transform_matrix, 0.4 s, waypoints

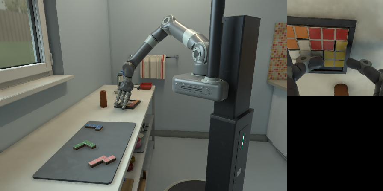R 672 57 32, 13 10 -99, -50 87 2, 45, tips 0 -36 158, 30 110 168, 0 33 161, -30 112 167. Camera -468 965 479, 69 -67 -26, -70 -72 -1
matrix: -0.859 -0.496 0.126 0.672 -0.487 0.868 0.095 0.057 -0.156 0.020 -0.987 0.032; gripper: 0.045; thumb: 0.000 -0.036 0.158; index: 0.030 0.110 0.168; middle: 0.000 0.033 0.161; ring: -0.030 0.112 0.167

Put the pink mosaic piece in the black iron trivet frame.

matrix: -0.912 -0.339 0.230 0.632 -0.331 0.941 0.072 0.095 -0.241 -0.010 -0.970 0.080; gripper: 0.032; thumb: 0.000 -0.028 0.158; index: 0.030 0.124 0.157; middle: 0.000 0.026 0.160; ring: -0.030 0.125 0.156
